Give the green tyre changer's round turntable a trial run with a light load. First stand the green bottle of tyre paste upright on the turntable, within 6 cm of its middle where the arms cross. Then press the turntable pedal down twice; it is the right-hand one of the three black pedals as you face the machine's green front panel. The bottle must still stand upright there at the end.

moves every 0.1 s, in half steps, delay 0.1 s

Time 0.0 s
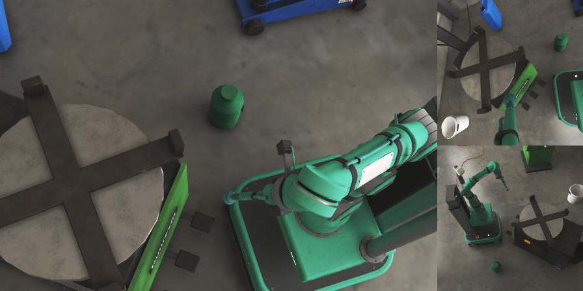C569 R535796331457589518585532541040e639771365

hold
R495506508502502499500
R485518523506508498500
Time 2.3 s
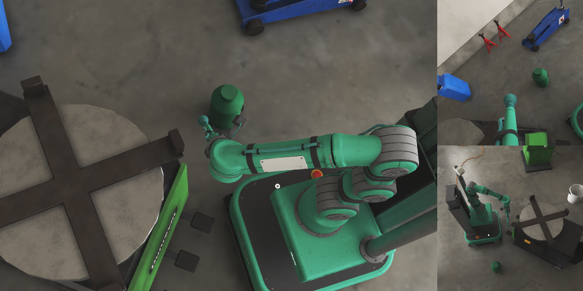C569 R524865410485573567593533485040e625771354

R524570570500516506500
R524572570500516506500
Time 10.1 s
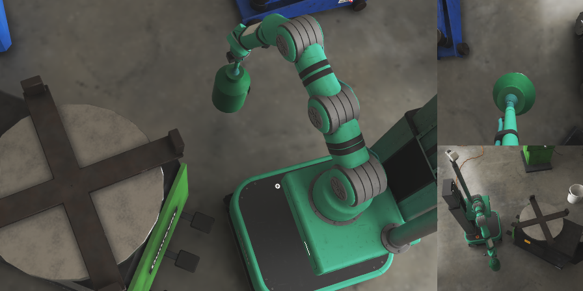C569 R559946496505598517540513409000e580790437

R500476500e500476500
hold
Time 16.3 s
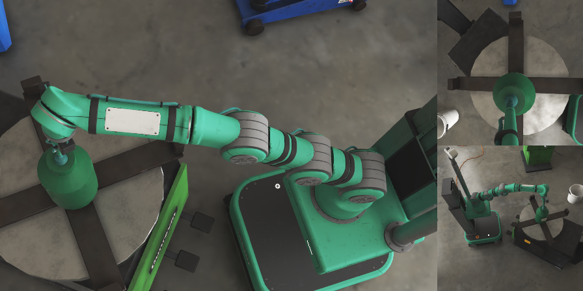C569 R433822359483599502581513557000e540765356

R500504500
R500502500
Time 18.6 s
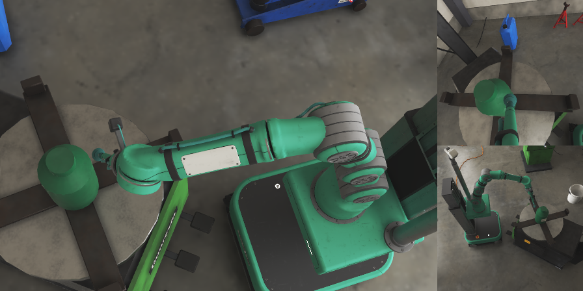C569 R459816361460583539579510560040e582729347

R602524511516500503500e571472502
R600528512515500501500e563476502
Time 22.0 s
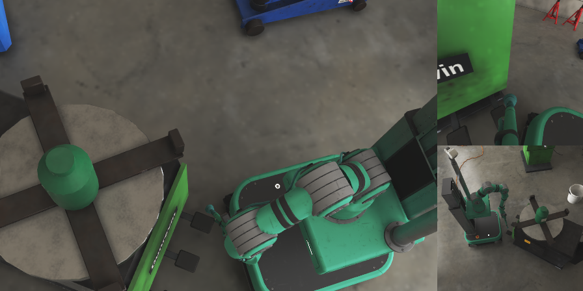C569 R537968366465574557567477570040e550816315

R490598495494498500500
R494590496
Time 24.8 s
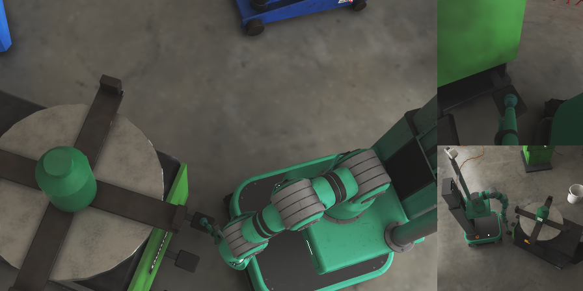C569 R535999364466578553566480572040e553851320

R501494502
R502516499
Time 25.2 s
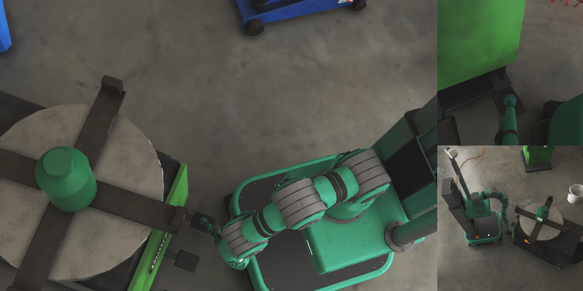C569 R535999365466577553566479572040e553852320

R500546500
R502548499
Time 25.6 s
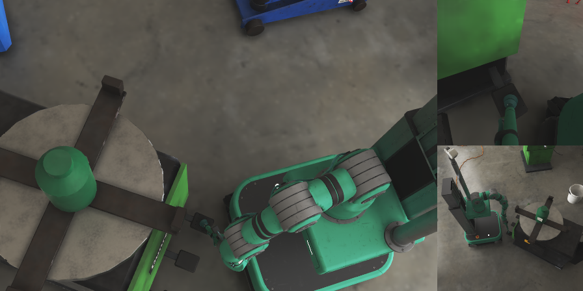C569 R535999365466577554567479572040e556863321

hold
hold
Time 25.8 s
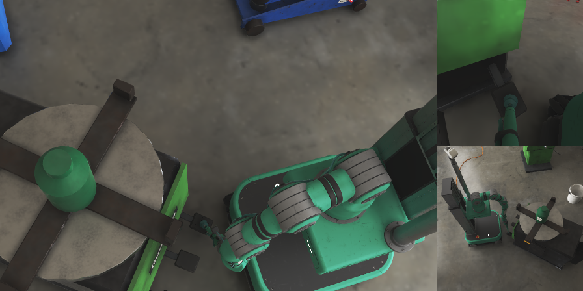C569 R535999365466577554567480572040e556864322

R502502499
R502484499
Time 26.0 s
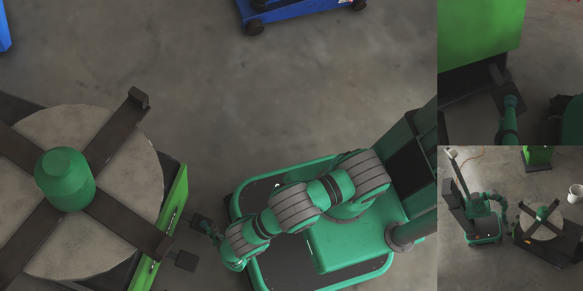C569 R535999365466577553567480572040e556864322

R500462500
R498446501
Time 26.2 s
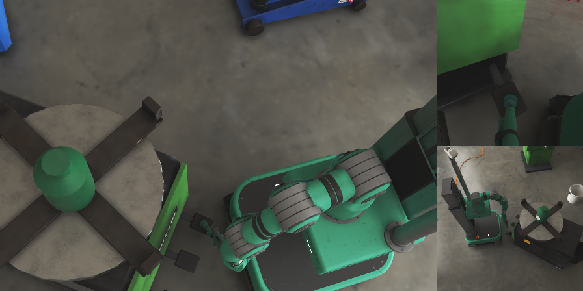C569 R535999365466578553566480572040e556862321

R498434501
R498422501
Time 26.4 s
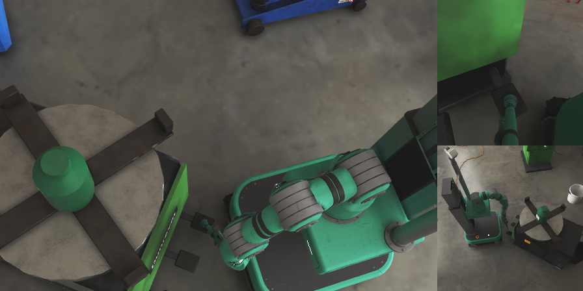C569 R535999364466578553566480572040e553853320

R500414500
R500412500
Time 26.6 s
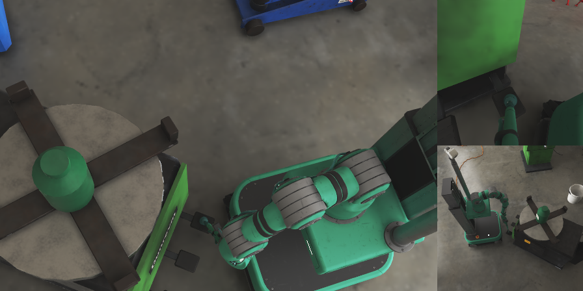C569 R535999365466578553566480572040e552848320

R501418502
R499434503
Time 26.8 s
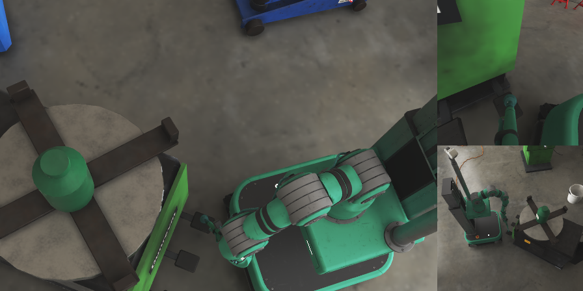C569 R535994364466578553566480572040e551839319

R501452502e485458488
R500474500
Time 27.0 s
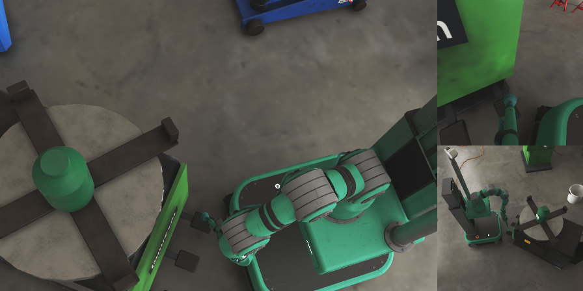C569 R535985365466578553566480572040e549829318

R500492500
hold
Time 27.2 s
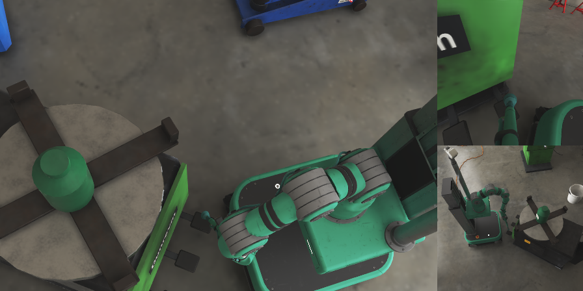C569 R535983365466578553566480572040e548828318

hold
hold
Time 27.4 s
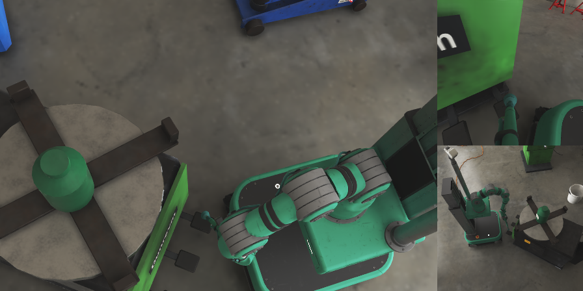C569 R535983365466577553566479572040e548829318

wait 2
R498500501
hold
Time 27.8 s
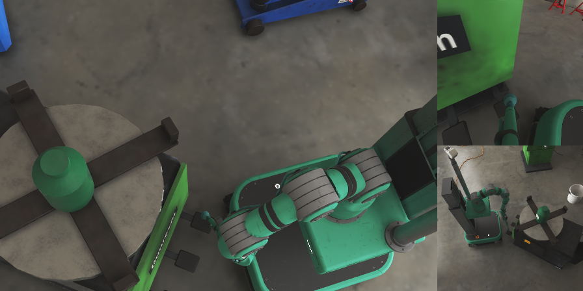C569 R535983365466577554566479572040e549829317

hold
hold
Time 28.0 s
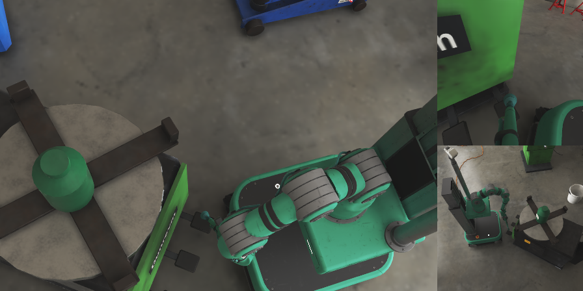C569 R535983365466577554566479572040e548829318

hold
hold
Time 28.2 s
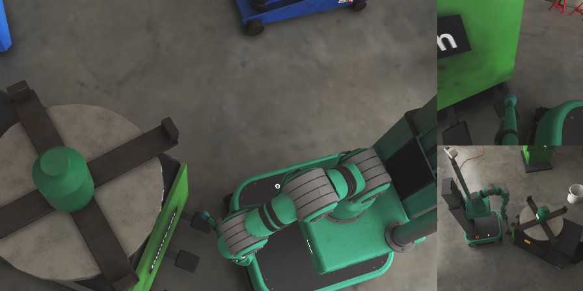C569 R535983365466577554566479572040e548829318

hold
hold
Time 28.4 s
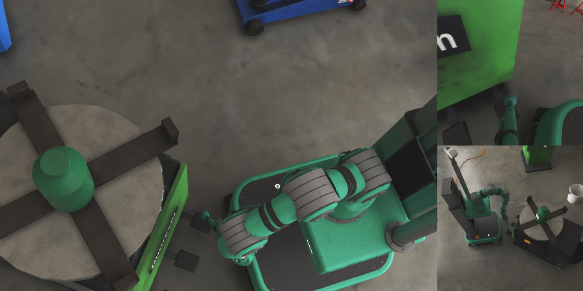C569 R535983365466577554566479572040e548829318

hold
hold
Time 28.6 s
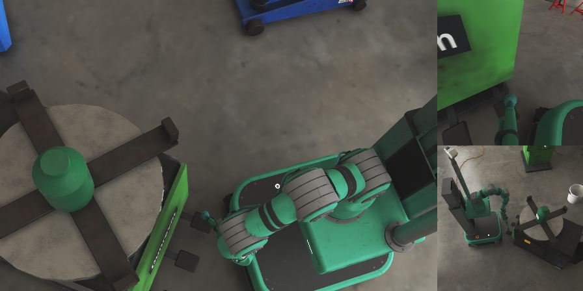C569 R535983365466577554566479572040e548829318

done
